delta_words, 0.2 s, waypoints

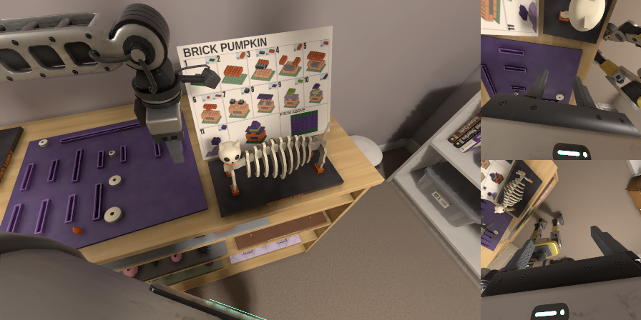R 319 -47 119, 0 100 0, 96 0 -29, 110. L -129 330 283, -3 100 0, 22 1 -97, 49. Base. Head 17 53. Camera 506, 0 80 60, 100 0 0

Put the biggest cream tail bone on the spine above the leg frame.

R right 0 L left 52 down 1 near 6 cw 2 tipright 4 B500500500
